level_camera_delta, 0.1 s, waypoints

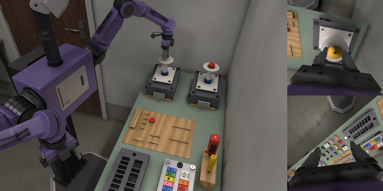R -263 719 454, 0 100 0, 71 0 71, 94. L 151 832 1336, 0 100 0, 28 0 96, 48. Base. Camera 1092, 1 66 75, 100 -1 0

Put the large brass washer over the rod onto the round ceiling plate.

R500500499500499500500 L504508499499499499490 B500500500
